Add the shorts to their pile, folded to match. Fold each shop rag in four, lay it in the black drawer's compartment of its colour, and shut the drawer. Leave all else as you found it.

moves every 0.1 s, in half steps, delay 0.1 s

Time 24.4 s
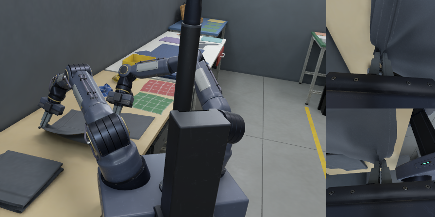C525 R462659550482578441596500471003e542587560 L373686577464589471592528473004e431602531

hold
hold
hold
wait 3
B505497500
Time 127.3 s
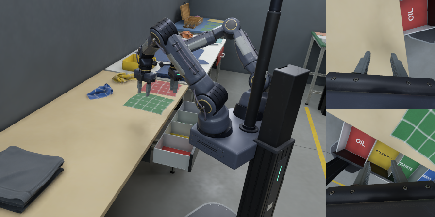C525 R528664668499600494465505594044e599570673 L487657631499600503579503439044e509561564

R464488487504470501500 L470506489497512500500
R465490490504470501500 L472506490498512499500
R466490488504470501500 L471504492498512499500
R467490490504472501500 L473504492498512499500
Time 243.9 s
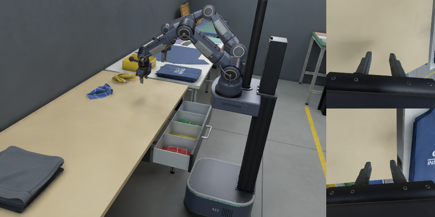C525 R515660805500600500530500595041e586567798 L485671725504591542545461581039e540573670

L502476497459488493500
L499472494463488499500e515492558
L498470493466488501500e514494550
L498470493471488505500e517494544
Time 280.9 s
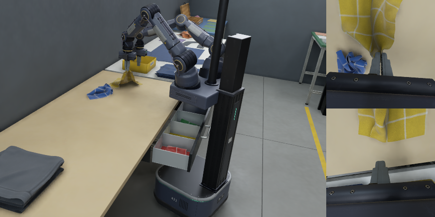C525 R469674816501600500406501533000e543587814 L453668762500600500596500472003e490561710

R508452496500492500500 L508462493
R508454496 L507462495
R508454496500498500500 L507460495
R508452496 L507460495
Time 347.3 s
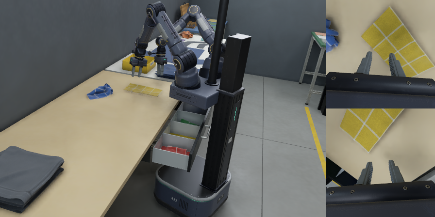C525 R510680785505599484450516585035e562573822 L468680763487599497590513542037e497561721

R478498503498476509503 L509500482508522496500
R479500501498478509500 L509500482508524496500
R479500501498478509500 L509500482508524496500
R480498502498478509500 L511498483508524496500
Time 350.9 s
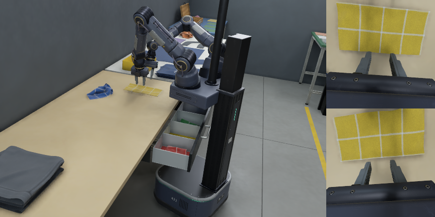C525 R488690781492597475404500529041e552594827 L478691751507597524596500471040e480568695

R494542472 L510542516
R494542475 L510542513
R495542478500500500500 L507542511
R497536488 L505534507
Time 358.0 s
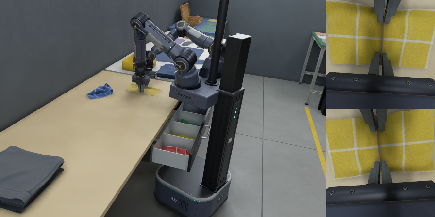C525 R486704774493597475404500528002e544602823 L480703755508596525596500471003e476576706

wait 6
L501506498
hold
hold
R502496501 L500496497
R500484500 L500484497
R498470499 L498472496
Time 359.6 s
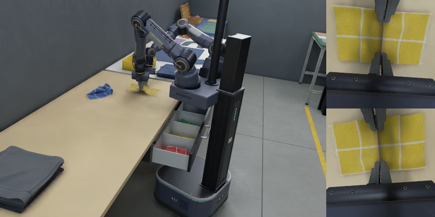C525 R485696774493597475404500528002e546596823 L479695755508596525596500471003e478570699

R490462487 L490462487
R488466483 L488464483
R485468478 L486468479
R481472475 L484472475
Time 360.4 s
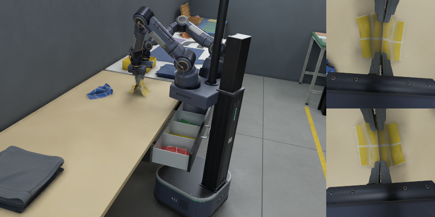C525 R478683765493597475404500528002e542592816 L472683746508596525596500471003e483565683

R480474471 L480474471
R478476470 L479476468
R479476468e483508479 L479476468
R479478468e483506476 L479478468
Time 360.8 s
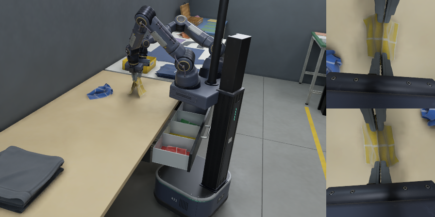C525 R473678759493597475404500528002e539591811 L468678740508596525596500471003e485563676

R481480470e485506478 L481480470
R480484467e481506472 L479484468
R480488467e481506470 L479486465
R480492464 L479492465
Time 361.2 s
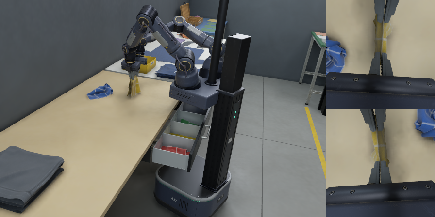C525 R469675753493597475404500528002e536592807 L463674734508596525596500471003e487562672

R480494464 L480494464
R480496464 L480496464
R480498464 L480498461
R482498465 L482500465
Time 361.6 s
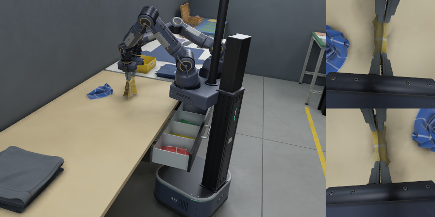C525 R464674745493597475404500528002e532593800 L459673726508596525596500471003e489562667

R484500469 L484498469
R487498474 L487498474
R492498481 L492498481
R497498490 L497498490
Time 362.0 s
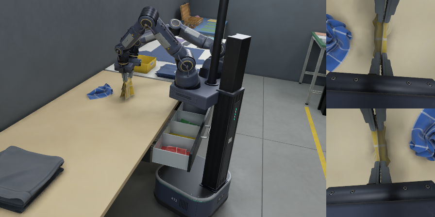C525 R460674739493597475404501528002e529596793 L455673720508596525596500471003e490563664

L500498497
hold
hold
hold
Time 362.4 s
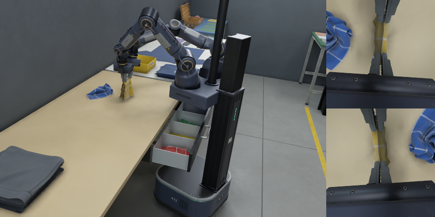C525 R460674738493597475404500528002e528596792 L454673718508596525596500471003e490563663

hold
hold
R503496502
L503496502
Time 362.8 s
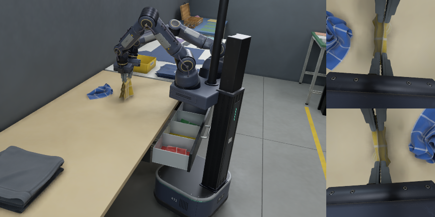C525 R460674738493597475404500528002e528596792 L454673718508596525596500471003e490563663

hold
hold
hold
hold
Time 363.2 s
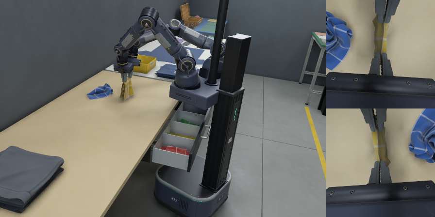C525 R460673738493597475404500528002e528596792 L454673719508596525596500471003e490563663

hold
hold
hold
hold
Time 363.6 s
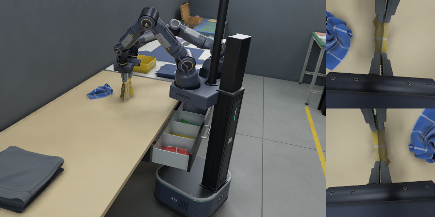C525 R460673738493597475404500528002e528596792 L454673719508596525596500471003e490563663

hold
hold
R495500503 L496498502
R486500504500500503500 L486500504500500503500
R478498508 L477500507
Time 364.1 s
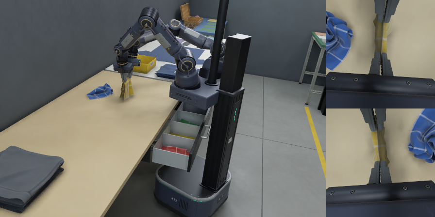C525 R458674738492597475404500528002e528597792 L453673719507596525596500471003e489563664

R473498509502500504500 L473498509501500506500
R469498511501500506500 L469498511
R467498512502500507500 L466498511501498506500
R467498512 L466498511501498506500
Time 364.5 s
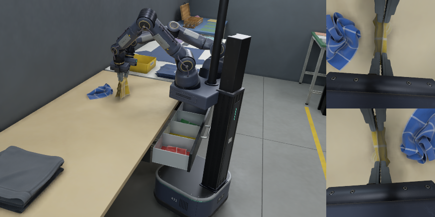C525 R452673740490596476404497528002e527599789 L447673721505597526596502471003e487565664

R469500511502500504500 L469500511502500507500
R477504507502500507500 L477506507502500507500
R485512506502500507500 L485512506502500507500
R499520502502500507500 L499520502501500506500
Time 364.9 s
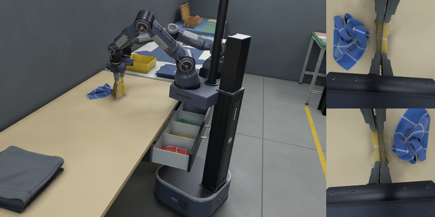C525 R446674742486596477404493528002e525602786 L440674723501596527596507472003e484567666

R508526499501500506500 L508526499502500507500
R519522495502500507500 L518522496502500507500
R526516493502500507500 L526514493502500507500
R532508492501500508500e511482524 L530508491502500507500
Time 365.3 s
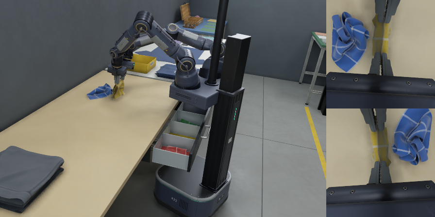C525 R448680741482596479405488528002e526601789 L443680722497596528595512472003e484568665

R533504493501500508500e513478523 L533506490502500507500
R535504492501500508500e514474518 L536504490501500508500
R536504490502500507500e511474511 L536504490503500510500
R536504490502500507500e511476509 L536504490504500508500
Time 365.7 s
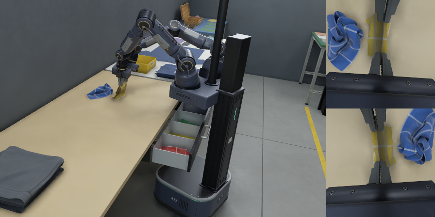C525 R455681739477595480406483528002e529596793 L449681720491595530594518472003e487564665

R536504490504500508500e512474504 L536504490502500507500
R535504492504500508500 L536504490501500508500
R535506492502500507500 L535506492501500508500
R532512492501500508500 L532512492503500510500
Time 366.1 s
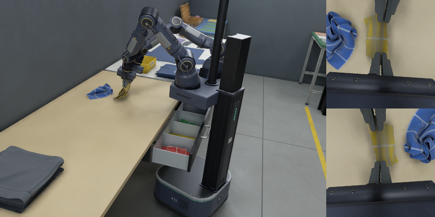C525 R462682737472594482407477528002e531590793 L456683718486594531593523472003e490561666

R529516492503500510500 L528516494504500508500
R529520492504500508500 L526520493502500507500
R526520493504500508500 L526522493501500508500
R526522493503498510500 L528522494503500510500
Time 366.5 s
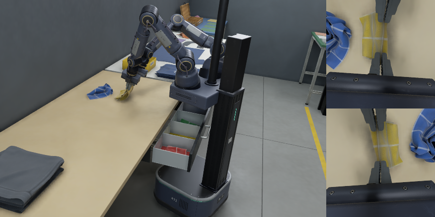C525 R467687736466593484408471527002e532586790 L461687717481592533592529473003e489561671

R528522494503498510500 L528522494503500510500
R526522493503500510500 L526522493503500510500
R526522493503502510500 L526522493501500508500
R526522493503500510500 L526522493501500508500
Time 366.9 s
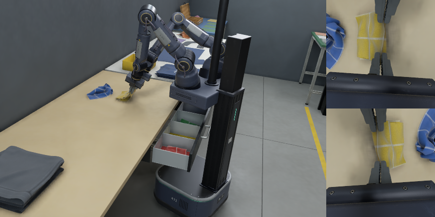C525 R471691734461591485410465526002e532582784 L466691715476591535590535473003e487561678

R526522493504500508500 L526522493503500510500
R527522495504500508500e502488436 L526522493503500510500
R528522494502500507500e499500463 L525520491503500510500
R529524495502500507500e490516503 L526520493501500508500
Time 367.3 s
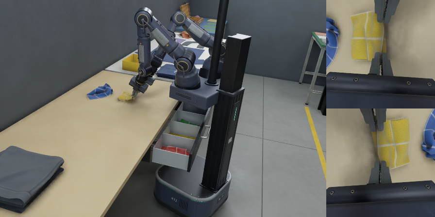C525 R477696733455588487412459525002e533578769 L471696714469588536587541474003e480567686

R528522494502502507500e485528526 L529522492502500507500
R525518494501502508500e485528532 L528520494502500507500
R523514493501500506500 L525516491
R521510493501500506500 L521512493501500506500
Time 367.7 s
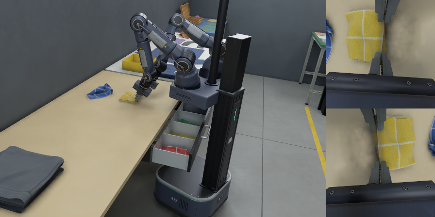C525 R482701731451586488414455525002e530583774 L476701712466586537586545474003e474575689

R517508495 L517508495
hold
hold
hold
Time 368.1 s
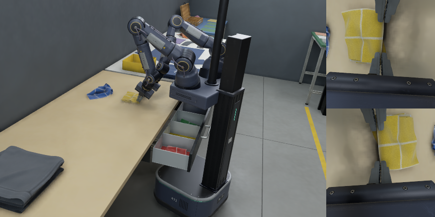C525 R484702731450586488415454525002e530585776 L478702711464586538585546474003e472578689

R502498501500500500514 L502498501500500500513
hold
hold
R503498500 L503500500
hold
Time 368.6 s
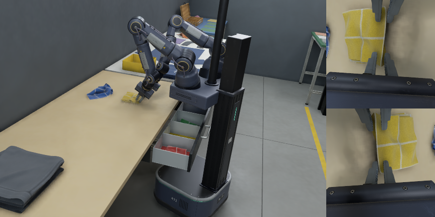C525 R484702731450586488415454525016e530585776 L478702712465586538585546474016e473578689

hold
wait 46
R509488502 L505488497
R513478503502500501504 L511478493500500500504
R519468505 L514470488
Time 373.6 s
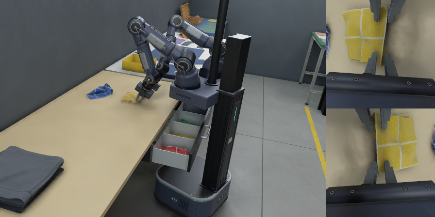C525 R484701731450586488415454525016e530584776 L478701711465586538585546474016e473578689

R521466509500500500506 L513466487500498500505
R514466518497504495500 L506466489498496496500
R506468525496508489503 L499468494496494492504
R501470531497512488500 L493468499494492488500
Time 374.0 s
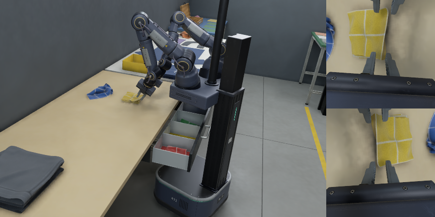C525 R487695733451586488415455526022e534578777 L480695709465586537586545475021e478570685

R498472532497512488500 L489470501494490488500
R497472533494512488500 L486470502493490487500
R494470533494512488505 L487472500493488487504
R495472532494514488500 L488472503493490487500
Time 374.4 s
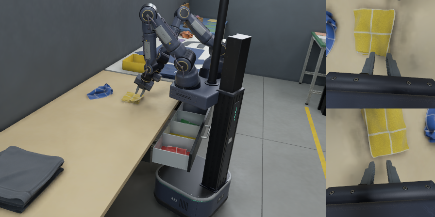C525 R486688740458590489414464535029e541568775 L477688709471591530591535480028e492556682

R497472533496514486500 L488472503494490488500
R498472534496512486500 L486470502494490488500
R498472532496510486505 L489472501496490486504
R498472532496512486500 L487470500494490485500
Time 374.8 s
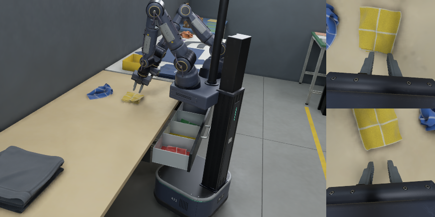C525 R485683746465593490414473544030e542569786 L474684709477594525595527485028e498552680

R499472530496512486500 L489472501493490487500
R498472532494512488500 L489472501493490487500
R497474533494512488504 L489472501494490488503
R496474530494512488500 L489474501494490488500
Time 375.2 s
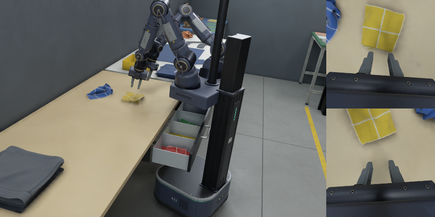C525 R484678752473596489416483551035e545570797 L472678709485597519598517491032e503549677

R497476526496510489500 L490476503496492489500
R499482520497508490500 L493480502496494492500
R499486517498506493500 L494484501497496495500
R501490508 L500490500498496496500
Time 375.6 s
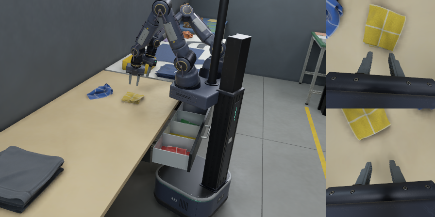C525 R483673758480597488419491558039e547572803 L469673710492598515600509496035e506548675

hold
L503498500500500500500
hold
L500500500
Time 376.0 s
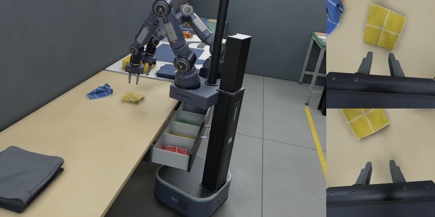C525 R483672759482597487420493559039e547572804 L469672709493599514600507498035e506548676

L487500500498496499500
L473502499497490498500
L457504499496486499500
L449504500494484498500
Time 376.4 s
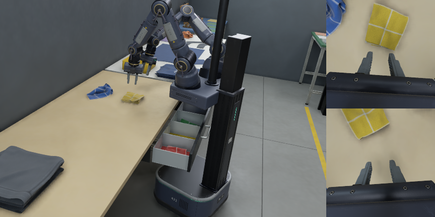C525 R483672759482597487420492559039e547572804 L466672709494599513600506501035e504549677

L442504500495482496500
L437504499495480496500
L437504499495480496500
L436504500492480497500
